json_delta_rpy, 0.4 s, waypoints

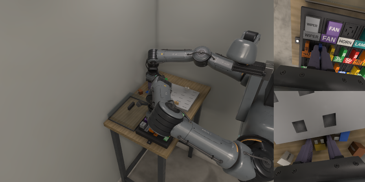R 682 -309 14, 7 -1 -100, 12 99 0, 39. L 492 55 71, 0 0 -100, -11 -99 0, 8. Base. Camera 170 738 948, 40 -66 -64, -88 -47 -7

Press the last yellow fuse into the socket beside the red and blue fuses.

{"right": {"position": {"x": 0.0, "y": 0.1, "z": 0.4}, "grip": 0.27}, "left": {"position": {"x": 0.0, "y": 0.0, "z": -16.0}, "rotation": {"roll": 0.0, "pitch": 0.0, "yaw": -0.1}, "grip": 0.00}, "base": {"forward": 0.1, "left": -0.6, "turn_left": 0.0}}
